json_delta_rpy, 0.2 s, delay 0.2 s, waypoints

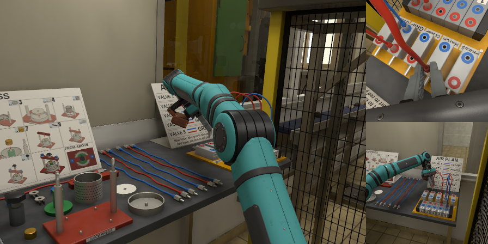R 752 -604 115, -50 -38 -78, -56 83 -5, 12. Base. Camera 99 385 402, 61 -76 -22, -78 -63 4

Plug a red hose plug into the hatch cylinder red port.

{"arm": {"position": {"x": -4.7, "y": -3.3, "z": -9.6}, "rotation": {"roll": -0.4, "pitch": 0.7, "yaw": 0.1}, "grip": 0.00}}
